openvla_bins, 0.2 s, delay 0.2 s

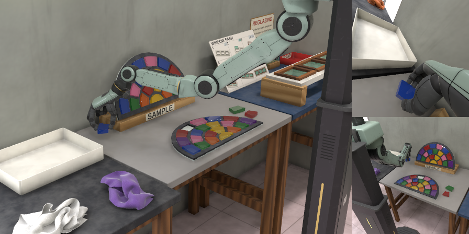R -314 37 2138, -1 92 39, -100 0 -1, 43, tips 20 25 148, 31 86 150, 9 86 150, -13 50 71. Base. Camera 927, 1 -92 -39

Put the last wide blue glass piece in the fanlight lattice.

157 119 133 129 138 134 61 128 128 128 128 128 128 128 128 128 128 128 128 128 128 128
